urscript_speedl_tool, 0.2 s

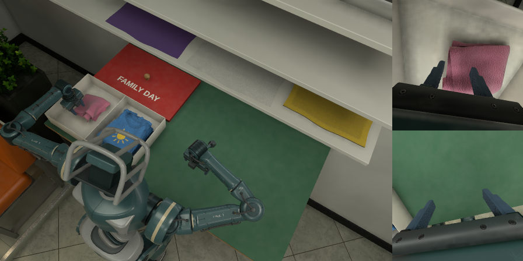R 68 1241 517, 3 100 9, 81 3 -59, 101. L -565 1355 881, 4 100 7, 52 -8 85, 53. Base. Camera 1420, 5 87 49, 100 -5 0

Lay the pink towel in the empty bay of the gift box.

speedl(in_tool([0.000, 0.000, 0.000, 0.00, 0.00, 0.00]), a=5) # right
rq_move(22) # right
speedl(in_tool([0.000, -0.003, 0.015, 0.00, 0.00, 0.00]), a=5) # left
rq_move(131) # left
set_base([0.000, 0.000, 0.00])
